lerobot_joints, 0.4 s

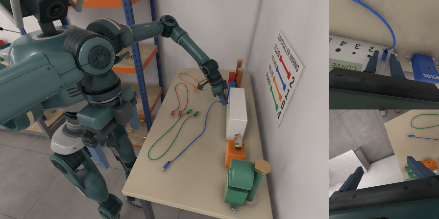R joints 116 49 -93 116 -67 97 -112, 375 -181 352, 0 0 -100, 0 100 0, 110. L joints 89 68 -121 89 -109 39 -137, 515 450 60, 41 7 -91, -16 99 0, 29. Torso joints 494. Base. Camera 607 -384 663, -37 69 -62, 90 42 -8
{"right_j1.pos": 116.1, "right_j2.pos": 48.7, "right_j3.pos": -93.1, "right_j4.pos": 115.8, "right_j5.pos": -67.2, "right_j6.pos": 97.3, "right_j7.pos": -111.9, "right_grip.pos": 100, "left_j1.pos": 89.0, "left_j2.pos": 67.6, "left_j3.pos": -120.6, "left_j4.pos": 88.5, "left_j5.pos": -109.0, "left_j6.pos": 38.7, "left_j7.pos": -136.5, "left_grip.pos": 26, "t1.pos": 493.7, "forward.pos": 0.0, "left.pos": 0.0, "turn_left.pos": 0.0}

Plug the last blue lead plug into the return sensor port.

{"right_j1.pos": 116.2, "right_j2.pos": 48.7, "right_j3.pos": -93.1, "right_j4.pos": 115.9, "right_j5.pos": -67.2, "right_j6.pos": 97.3, "right_j7.pos": -111.9, "right_grip.pos": 100, "left_j1.pos": 91.7, "left_j2.pos": 71.3, "left_j3.pos": -119.9, "left_j4.pos": 93.7, "left_j5.pos": -110.3, "left_j6.pos": 42.2, "left_j7.pos": -136.2, "left_grip.pos": 26, "t1.pos": 493.7, "forward.pos": 0.0, "left.pos": 0.0, "turn_left.pos": 0.0}
